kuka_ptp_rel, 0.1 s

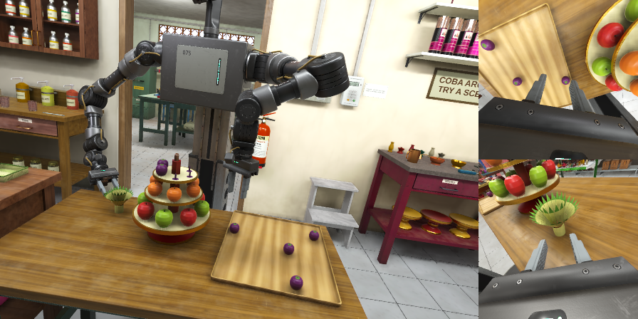R joints -2 57 -67 88 11 30 -151, 303 -280 54, 48 79 -37, 85 -52 0, 45. L joints 92 39 -123 124 -62 -16 -36, 394 271 219, 0 0 -100, -44 -90 0, 46. Torso joints 877. Base. Camera 1208 440 578, -94 -20 -29, -25 96 13

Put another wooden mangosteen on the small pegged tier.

R: PTP_REL {A1 0.00, A2 0.07, A3 0.01, A4 0.13, A5 -0.01, A6 -0.08, A7 0.01}
L: PTP_REL {A1 -1.79, A2 3.39, A3 -0.40, A4 -1.19, A5 1.43, A6 -1.23, A7 -4.82}
